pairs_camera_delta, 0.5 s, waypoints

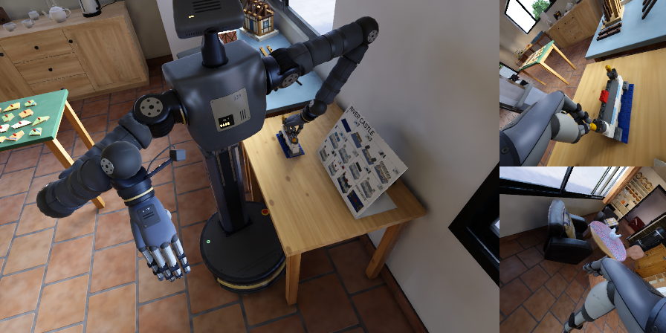R -165 178 640, 8 68 73, 48 61 -63, 96, tips 15 -12 123, 21 106 124, 4 106 125, -13 107 122, -28 104 102. L 214 -156 1390, 8 68 73, 85 33 -40, 0, tips 15 -41 124, 24 -50 125, 6 -50 125, -10 -40 66, -21 -39 59. Base. Camera 1075, -8 -68 -73

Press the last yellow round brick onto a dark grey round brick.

R: position x=+0 y=+0 z=+0 | L: position x=+1 y=+11 z=+11 rotation rx=-0.1 ry=+0.0 rz=+0.0 grip=+1 thumb thumb_x=+0 thumb_y=-4 thumb_z=-1 index index_x=+0 index_y=+2 index_z=-1 middle middle_x=+0 middle_y=+1 middle_z=-1 ring ring_x=+0 ring_y=-1 ring_z=-5 little little_x=+1 little_y=-1 little_z=-4
